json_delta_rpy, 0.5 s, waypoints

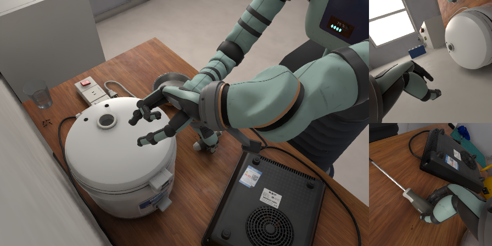R 466 -136 24, -12 -28 -95, 8 95 -29, 23, tips 12 19 105, 20 54 105, 5 54 106. L 724 -46 427, 85 -25 -47, 28 96 0, 15, tips 13 -20 104, 13 -59 105, 5 -37 62. Camera 834 185 778, -39 -45 -80, -76 65 1

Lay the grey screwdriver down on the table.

{"right": {"position": {"x": 0.1, "y": -0.1, "z": -3.7}, "grip": 0.34, "thumb": {"thumb_x": 0.0, "thumb_y": -1.5, "thumb_z": 0.0}, "index": {"index_x": 0.1, "index_y": 2.3, "index_z": 0.4}, "middle": {"middle_x": 0.1, "middle_y": 1.6, "middle_z": -0.1}}, "left": {"position": {"x": 0.0, "y": 0.2, "z": 0.0}, "rotation": {"roll": -0.1, "pitch": -0.1, "yaw": 0.1}, "thumb": {"thumb_x": 0.1, "thumb_y": 0.0, "thumb_z": 0.0}, "index": {"index_x": -0.2, "index_y": -0.2, "index_z": 0.0}, "middle": {"middle_x": -0.1, "middle_y": 0.0, "middle_z": 0.3}}}
